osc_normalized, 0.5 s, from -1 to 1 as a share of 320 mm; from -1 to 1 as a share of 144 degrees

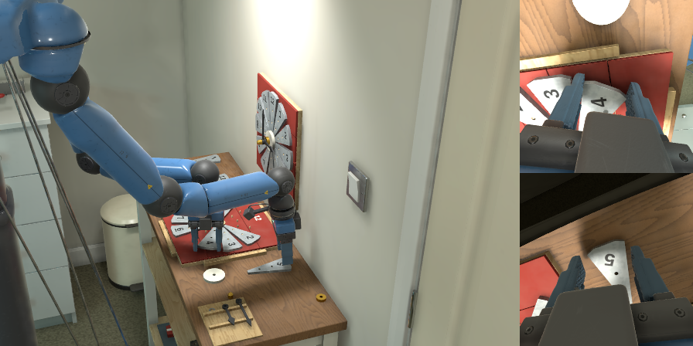R 605 -142 44, 9 -2 -100, -19 -98 0, 59. L 418 -33 38, 0 0 -100, -95 33 0, 53. Base. Camera 23 -1550 1106, 30 83 -47, 94 -33 1

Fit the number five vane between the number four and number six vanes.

[0.022, -0.003, -0.091, 0.000, 0.000, 0.000, -0.26, 0.000, -0.001, -0.023, 0.000, 0.000, 0.000, 0.06, 0.000, 0.000, 0.000]
